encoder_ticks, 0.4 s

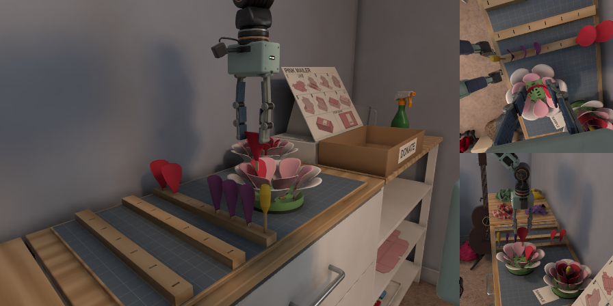R joints 22 29 8 104 -3 47 -105, 496 -122 992, 0 3 -100, 100 3 0, 50. Torso joints 415. Base. Camera 75 369 1108, 69 -68 -25, -71 -70 -3
2294,2384,2134,3232,2018,2583,856,50,415,0,0,2048

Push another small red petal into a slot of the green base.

2333,2417,2142,3282,1998,2511,690,50,416,0,0,2048
